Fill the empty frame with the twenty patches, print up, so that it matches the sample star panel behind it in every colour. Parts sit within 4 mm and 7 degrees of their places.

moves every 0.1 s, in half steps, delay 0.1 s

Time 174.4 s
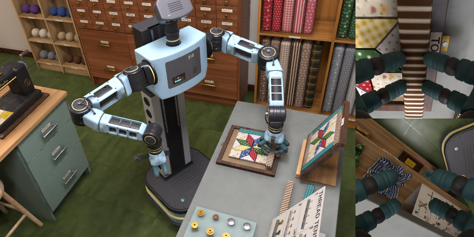C539 R452788513500600500474500596030t519477609i519523609m481523609r481477609e382717539 L578800542500600500592500461016t519516609i519484609m481484609r481516609e582724616

L501512503
L501512503
L501512503
L499512502
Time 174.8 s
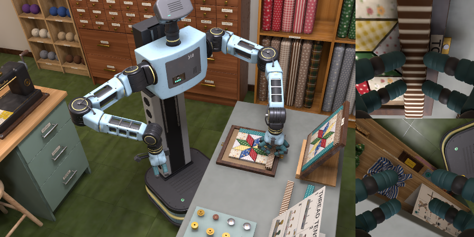C539 R452788513500600500474500596030t519477609i519523609m481523609r481477609e382717539 L578802542500600500592500461016t519516609i519484609m481484609r481516609e581725616

L499512502
L499510502
L501508503
L501504503
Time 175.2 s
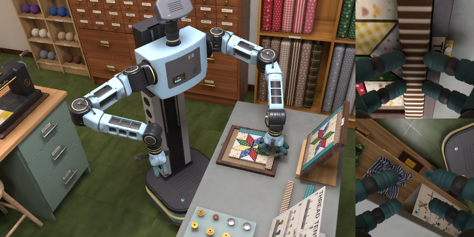C539 R452788513500600500474500596030t519477609i519523609m481523609r481477609e382717539 L578804542500600500592500461016t519516609i519484609m481484609r481516609e581726615

hold
hold
Lt500495496i500509493m500507497r500493496
L499498502500502500500t500498499i500504498m500503499r500497499
L501496503t500501500i500499500m500499500r500501500
